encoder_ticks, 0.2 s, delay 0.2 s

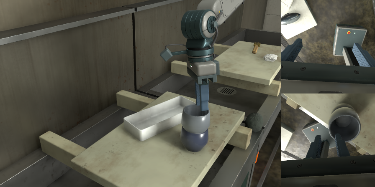R joints -9 121 115 -56 68 -141, 439 -450 1129, -4 15 -99, -34 -93 -12, 30. L joints -10 147 119 140 -57 18, 449 379 1194, 0 0 -100, 0 -100 0, 110. Torso joints 754. Camera 853 76 1478, -36 -82 -44, -91 41 -2
1941,3420,3351,1409,2822,442,30,1934,3716,3400,3638,1404,2257,110,754

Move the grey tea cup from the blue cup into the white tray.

1881,3407,3357,1371,2767,451,30,1935,3715,3400,3637,1403,2258,110,754
